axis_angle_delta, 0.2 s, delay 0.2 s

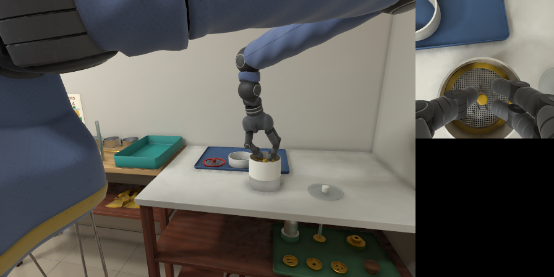R 738 -356 130, 29 -15 -95, 0 -99 16, 16, tips 0 -20 176, 15 19 178, -15 19 178. Base. Camera -154 -566 461, 86 43 -28, 44 -90 -4

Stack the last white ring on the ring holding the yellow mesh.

position: 0.0 0.0 2.5; rotation: -0.63 0.73 -0.25 0.2; gripper: 1.6; thumb: 0.0 0.0 0.0; index: 0.0 0.0 0.0; middle: 0.0 0.0 0.0
base: 0.0 0.0 0.0
